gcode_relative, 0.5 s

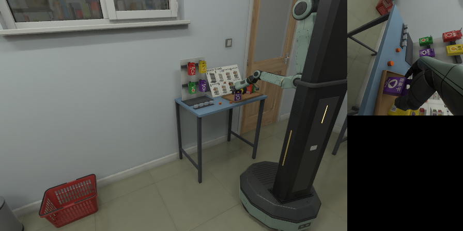R 510 117 84, 58 -22 -79, 36 93 0, 45, tips 20 12 149, 20 100 150, 7 52 89, -13 48 80. Base. Camera -875 985 622, 89 -16 -43, -21 -98 -8

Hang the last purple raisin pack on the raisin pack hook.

G91 G1 X0.7 Y-0.4 Z-1.4 A0.2 B0.5 C0.0 S33.1
M100 (thumb) 0.2 6.9 0.0
M100 (index) 0.0 -8.5 0.0
M100 (ring) 0.0 0.0 -1.1
